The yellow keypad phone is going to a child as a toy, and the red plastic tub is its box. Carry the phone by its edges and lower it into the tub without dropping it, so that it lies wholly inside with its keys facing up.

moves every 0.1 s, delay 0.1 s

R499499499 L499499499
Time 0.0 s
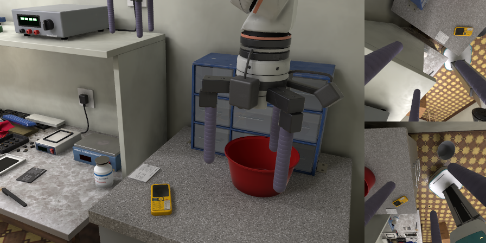C523 R527566363500600500534500406116e456474299 L466539501500600500534500406116e418476414

L499500496500501500500
R499499499 L501502492500503500500
L504505484500508500500
L506510476500512500500
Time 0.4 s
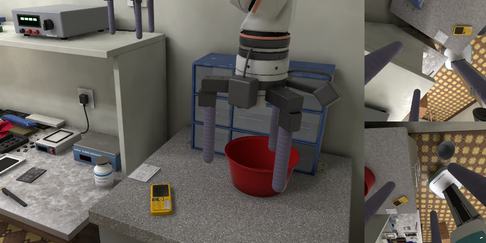C523 R526566363500600500534500406116e455474299 L466540499500600500530500405116e418476413

L507514469500515500500
L508516465500517500500e502500474
L508518464500518500500e503502474
L508520465500518500500e501502477
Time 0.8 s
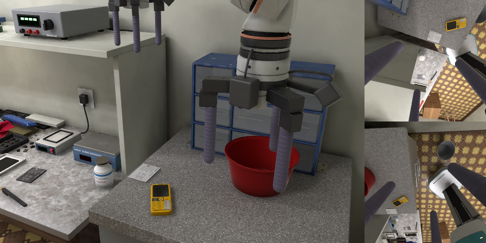C523 R527566362500600500534500406116e456474299 L470547486500600500506500400116e418475403

L508521467500518500500e495499484
L508522468500518500500e490495491
L507523469499518499500e488494496
L507525469499519499500e489495499
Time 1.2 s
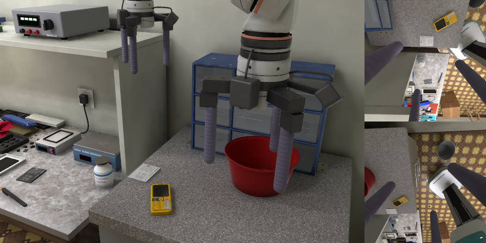C523 R527566362500600500534500406116e456474299 L474557471500600501478500402116e415474394

L507526470500519500500e490495503
L507527471500518500500e492495506
L506529473500518500500e497498505
L506530474500518500500e498498510
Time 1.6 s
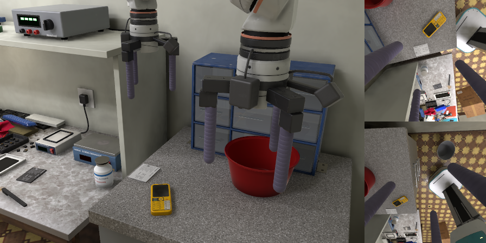C523 R527566362500600500534500406116e456474299 L477570458500600500451500413116e410472394

L506531476499518499500e500499513
L505532478499518499500e505502510
L504533479500518500500e510504507
L504534480500518500500e513505507
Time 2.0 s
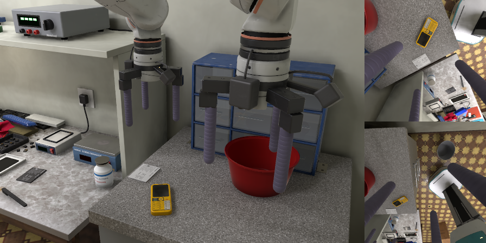C523 R527566362500600500534500406116e456475299 L480584448500600500429500430116e410472398

L504535483500518499500e515507509
L503537485500518499500e517508512
L502537488500518500500e519509514
L501538490500518500500e521511515
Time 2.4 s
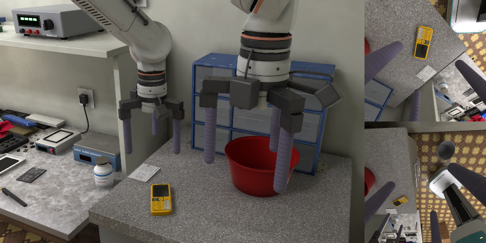C523 R527566362500600500534500406116e455474299 L482601440500600500412500453116e415474401

L501538492500518499500e521513516
L501537494500517499500e521515517
L500533495500515499500e519515516
L499527497500513499500e517513514
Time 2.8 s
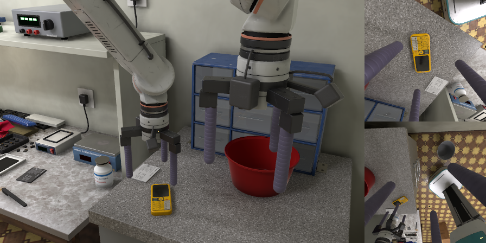C523 R527566362500600500534500406116e455474299 L483618437500600500402500478116e424479408

L499518499500509500500
L499511499500505500500
L499505499500503499500
hold
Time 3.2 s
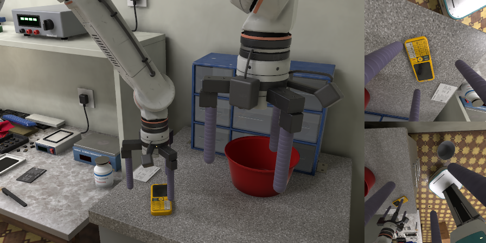C523 R527566362500600500534500406116e455474299 L483626437500600500400500491116e429483412

L499499500
hold
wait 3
L498498499
hold
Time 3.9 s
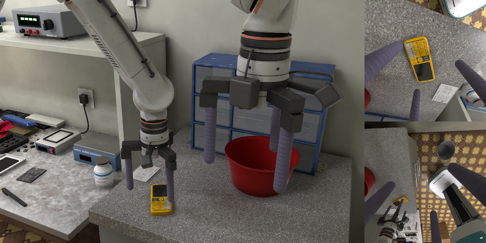C523 R527566362500600500534500406116e456474299 L483626437500600500400500491116e429483413

hold
L499500500
L499506501
L499512501
L499515501
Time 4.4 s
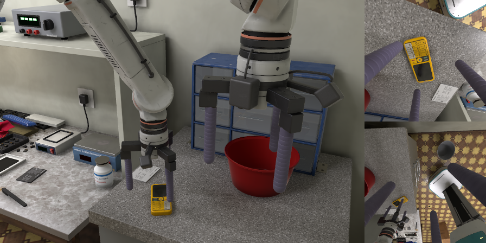C523 R527566362500600500534500406116e455474299 L483627437500600500400500491116e429484413

L498516500500500501500
L499514500
L499511500500500500460
L499506499500500499460
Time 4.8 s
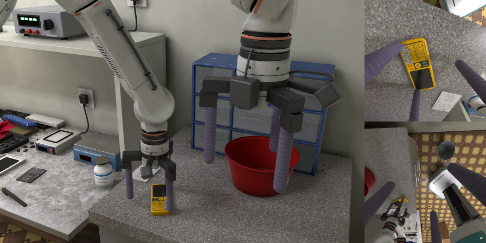C523 R527566362500600500534500406116e455474299 L483634437499600500400499491116e434488415

L499502499500500499460
L499499500501500500460
L499499500501500500460
L499499500500500500490
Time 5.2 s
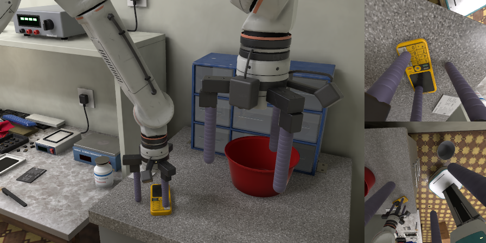C523 R527566362500600500534500406116e455474299 L483636437500600500400500491076e435489416

L499499500500500500490
L499499500500500500490
hold
L499499499
hold
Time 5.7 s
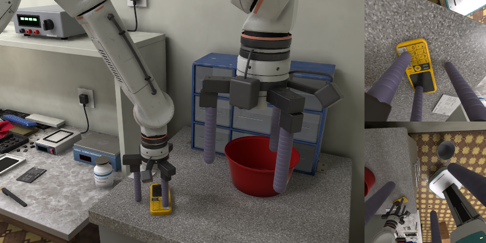C523 R527566362500600500534500406116e455474299 L483636437500600500400500491075e435489416

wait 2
L499493500
L499485500
L500472499500498500500e487488490
L502461500500496500500e482484486
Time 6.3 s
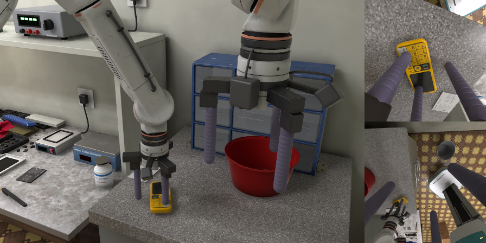C523 R527566362500600500534500406116e455474299 L483633438500600500400500491075e433487415

L511456503500494500500e485487488
L522456506500493500500
L534464510500493500500
L543474513500493500500
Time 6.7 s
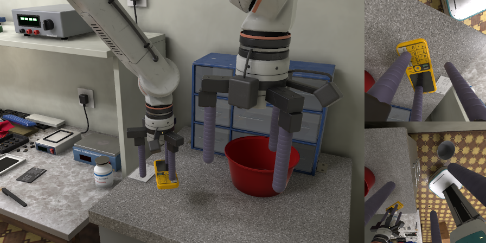C523 R526566362500600500534500406116e455474299 L488615439500600500401500483075e426480409

L547482514500493500500
L548486514500493500500e527524506
L549490515500492499500e530528507
L549493514500492499500
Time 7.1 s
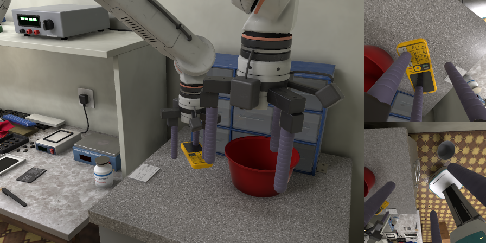C523 R527566363500600500534500406116e455475299 L509606445499600500404499472075e434487411

L546496513501493499500
L543498513501494499500
L538498512500495498500
L533499510500495498500
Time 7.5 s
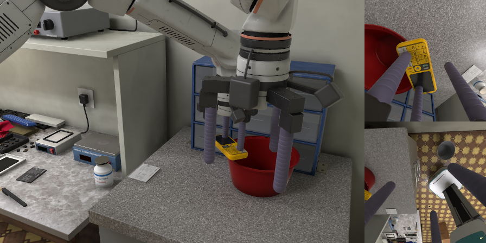C523 R527566362500600500534500406116e455474299 L530605451499600500408499462075e446501417

L530499509500495499500
L527499508500496499500
L523500507500497499500
L520500506500497499500
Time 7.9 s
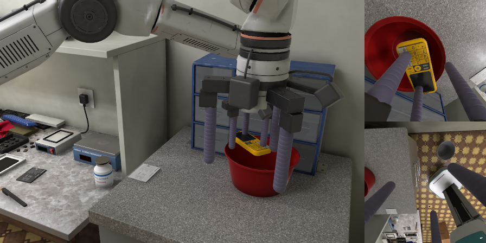C523 R527566362500600500534500406116e455474299 L544605456499600500411499455075e454516423

L516499504501497499500
L511499503
L505499502500499500500
hold
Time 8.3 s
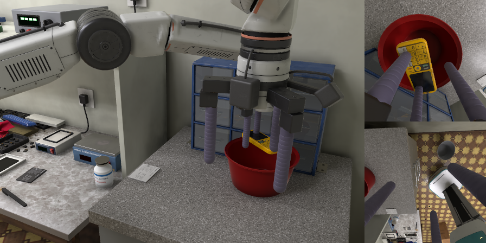C523 R527566362500600500534500406116e455474299 L552605458500600500412500452075e458530427

hold
hold
hold
hold
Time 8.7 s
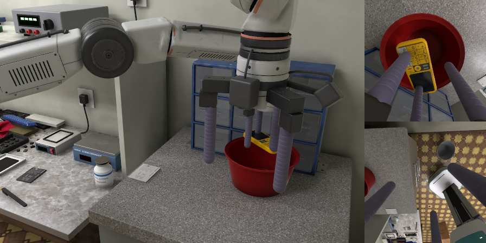C523 R527566362500600500534500406116e455474299 L553605459500600500413499451075e459533428

hold
L496499498
L495499497
hold
hold
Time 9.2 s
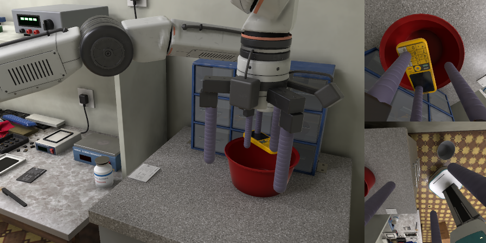C523 R527566362500600500534500406116e455474299 L552605458500600500413500451075e458532427

hold
L497505500
L497513500
L497523499
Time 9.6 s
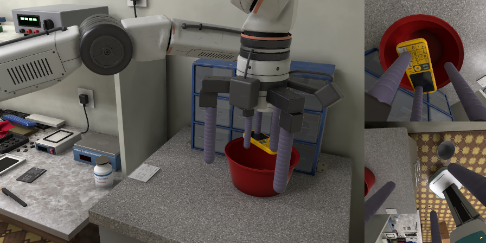C523 R527566362500600500534500406116e455474299 L552606458500600500413500451075e459532427

L497532499
L497537499
L498537499500500499500
L498532499
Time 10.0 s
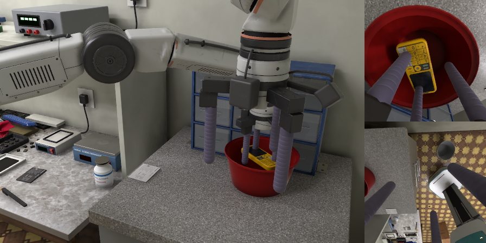C523 R527566362500600500534500406116e455474299 L552620458499600500413499451075e460537427

L497527499
L498519499
L498513499
L497508499
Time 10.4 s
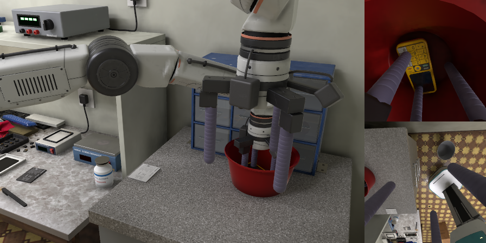C523 R527566362500600500534500406116e455474299 L552633458500600500413500451075e461543428

L497505499
hold
hold
hold
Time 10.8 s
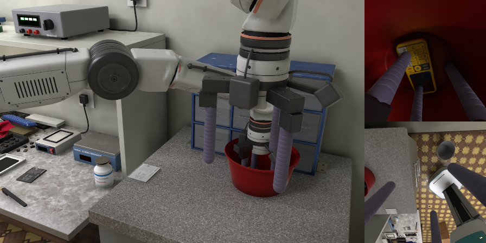C523 R527566362500600500534500406116e455474299 L552635458500600500413500451075e461545428

L498500500500500500510
L498500500500500500509
L497500499
hold
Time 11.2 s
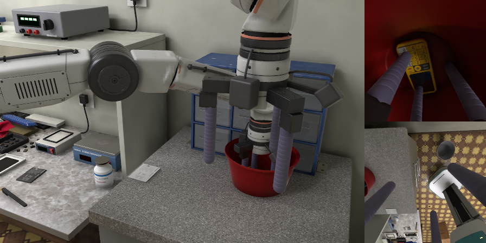C523 R527566362500600500534500406116e455474299 L552635458500600500413500452076e461546428

hold
L497495499
L497488499
L497477499
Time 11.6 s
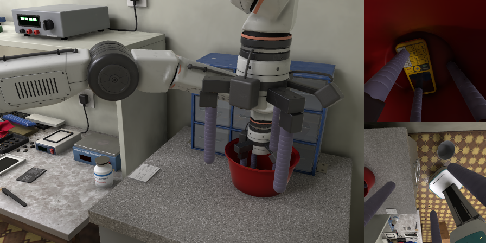C523 R527566362500600500534500406116e455474299 L552635458500600500413500452084e461545428

L497467499
L497457499
L497450499e496484497
L493447498
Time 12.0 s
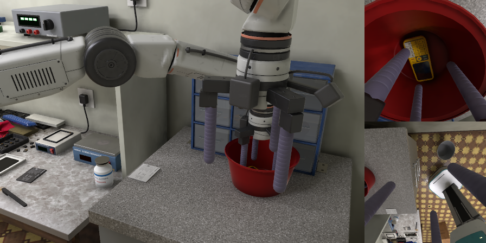C523 R527566362500600500534500406116e455474299 L552622458500600500413500451084e460536428

L488449495500500500532
L484456494
L483465494
L487476495
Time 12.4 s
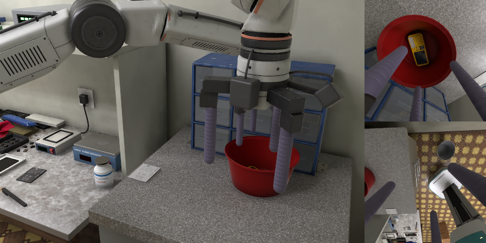C523 R527566362500600500534500406116e455474299 L548600457501600500413501451109e455520424

L491484497
L495493499
hold
hold
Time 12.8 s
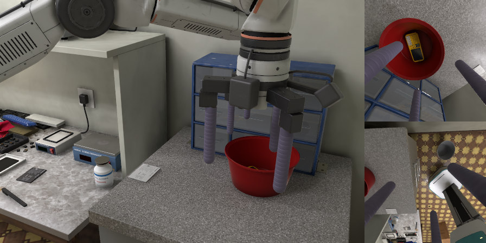C523 R527566362500600500534500406116e455474299 L544593456501600500413500451116e452512423

L498499499
hold
hold
L499499500
L500499500
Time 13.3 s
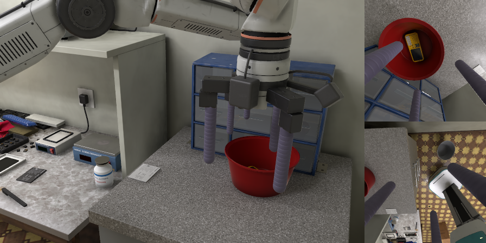C523 R527566362500600500534500406116e455474299 L544593456500600500413500451116e452512423

hold
hold
hold
hold
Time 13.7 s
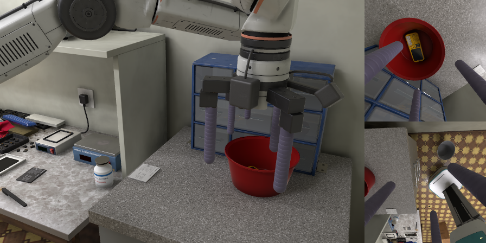C523 R527566362500600500534500406116e455474299 L545593456500600500413500451116e452513423

hold
hold
hold
hold
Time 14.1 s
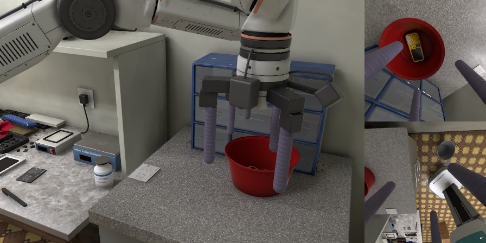C523 R527566362500600500534500406116e455474299 L545593456500600500413500451116e452513423

hold
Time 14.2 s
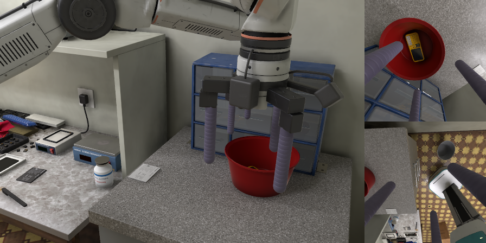C523 R527566362500600500534500406116e455474299 L545593456500600500413500451116e452513423

hold
hold
hold
hold
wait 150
done
